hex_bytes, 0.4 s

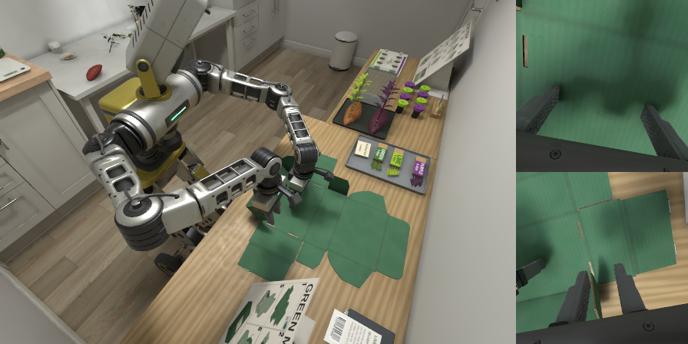R 52 656 413, 14 99 -7, -49 1 -87, 30. L 155 767 567, 1 100 -1, -50 0 -87, 100. Base. Camera 1552, 1 75 66, 100 -1 0

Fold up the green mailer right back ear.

BC09E4A0D8037AA7D0D51800800800800800800179800800800
